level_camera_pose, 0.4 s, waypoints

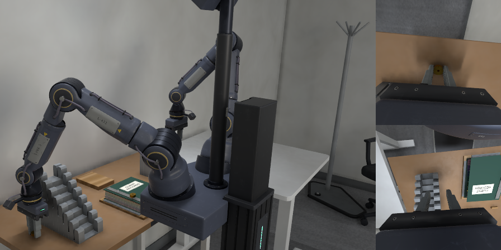R -33 534 1595, 0 100 0, -57 0 -82, 40. L -507 729 1145, 0 100 1, -83 0 56, 24. Base. Camera 746, 1 27 96, 100 -4 0
R492634649500600500443500418040 L373682536500600501417500556024 B500500500

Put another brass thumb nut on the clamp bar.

L382668527500600500403499524000
